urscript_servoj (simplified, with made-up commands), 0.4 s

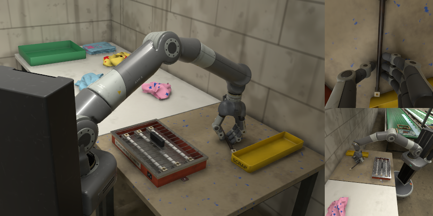R joints 22 58 -17 62 -3 74 4, 662 -363 23, -1 2 -100, 43 -90 -2, 15, tips 0 -21 176, 30 17 178, 0 18 178, -30 18 178. Torso joints 714. Base. Camera -610 -473 751, 85 27 -44, 33 -94 5
servoj([0.3903, 1.0139, -0.3022, 1.0887, -0.0598, 1.2899, 0.0726])
rq_move(229)
set_thumb([0.000, -0.021, 0.176])
set_index([0.030, 0.017, 0.178])
set_middle([0.000, 0.018, 0.178])
set_ring([-0.030, 0.018, 0.178])
set_torso([0.714])
set_base([0.000, 0.000, 0.0000])

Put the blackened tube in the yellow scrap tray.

servoj([0.3925, 1.0205, -0.2985, 1.0860, -0.0575, 1.2934, 0.0704])
rq_move(246)
set_thumb([0.000, -0.015, 0.176])
set_index([0.030, 0.012, 0.178])
set_middle([0.000, 0.012, 0.178])
set_ring([-0.030, 0.013, 0.177])
set_base([0.000, 0.000, 0.0002])
